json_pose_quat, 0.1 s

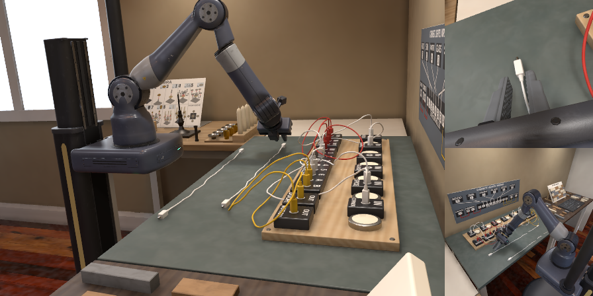R 498 268 867, 2 81 -59, 100 -3 -1, 21. Base. Camera 815 -1194 1187, -34 91 -22, 94 33 -7
{"arm": {"position": [0.498, 0.268, 0.867], "rotation": [0.317, -0.641, -0.621, -0.321], "gripper": 0.021}, "base": [0.000, 0.000, 0.000]}

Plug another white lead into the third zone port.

{"arm": {"position": [0.498, 0.270, 0.867]}}
